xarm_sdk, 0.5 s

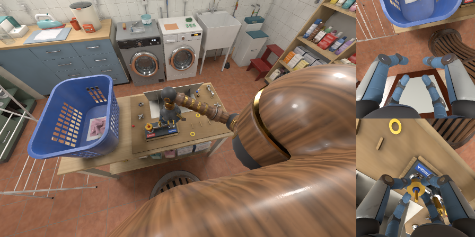R 499 -190 907, 0 0 -100, 38 92 0, 44, tips 0 -29 178, 32 1 178, 1 34 179, -32 1 178. L 385 480 1306, 0 0 -100, 34 -94 0, 60, tips 0 40 178, 40 0 178, 0 -40 179, -40 0 178. Base. Head -28 58. Camera 94 -30 1651, 46 -25 -85, -47 -88 0
right.set_servo_cartesian([498.8, -189.9, 907.0, 179.8, 0.1, 157.7])
right.set_gripper_position(190)
right.move_thumb(0.0, -29.2, 178.0)
right.move_index(31.6, 0.9, 178.4)
right.move_middle(0.9, 34.1, 178.5)
right.move_ring(-31.9, 1.0, 177.9)
left.set_servo_cartesian([385.1, 479.7, 1306.3, 179.8, 0.1, 19.8])
left.set_gripper_position(260)
left.move_thumb(0.0, 39.9, 178.5)
left.move_index(39.7, 0.0, 178.4)
left.move_middle(0.0, -39.5, 178.6)
left.move_ring(-39.7, 0.0, 178.4)
base.move(0.0, 0.0, 0.0)
head.move(-28.0, 58.2)

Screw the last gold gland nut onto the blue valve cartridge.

right.set_servo_cartesian([498.3, -188.8, 905.4, 179.8, 0.2, 103.1])
right.set_gripper_position(125)
right.move_thumb(1.0, -16.5, 171.5)
right.move_index(14.5, 2.9, 170.4)
right.move_middle(-0.1, 16.3, 171.1)
right.move_ring(-17.0, -1.1, 171.9)
left.set_servo_cartesian([385.2, 479.5, 1306.4, 179.8, 0.1, 19.8])
left.set_gripper_position(261)
left.move_thumb(0.0, 40.1, 178.5)
left.move_index(40.1, 0.0, 178.5)
left.move_middle(0.0, -40.1, 178.4)
left.move_ring(-40.1, 0.0, 178.5)
base.move(-0.1, -0.1, 0.0)
